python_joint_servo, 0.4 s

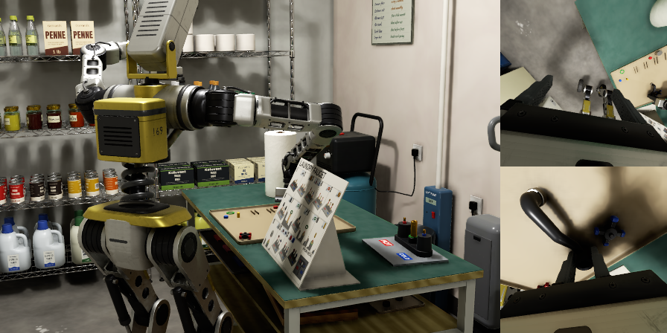R joints 78 55 -115 98 -94 68 34, 357 -296 24, -24 -4 -97, 17 -99 0, 28. L joints 126 37 -114 71 -63 98 -149, 511 264 410, 0 0 -100, 2 -100 0, 110. Torso joints 392. Base. Camera -1358 -988 581, 88 43 -19, 44 -90 -2
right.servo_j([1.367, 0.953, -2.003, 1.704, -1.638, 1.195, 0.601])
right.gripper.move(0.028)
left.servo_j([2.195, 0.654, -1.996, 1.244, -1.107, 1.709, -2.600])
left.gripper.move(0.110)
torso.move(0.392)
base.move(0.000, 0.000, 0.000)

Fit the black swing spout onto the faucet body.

right.servo_j([1.484, 1.037, -1.965, 1.790, -1.606, 1.334, 0.482])
right.gripper.move(0.001)
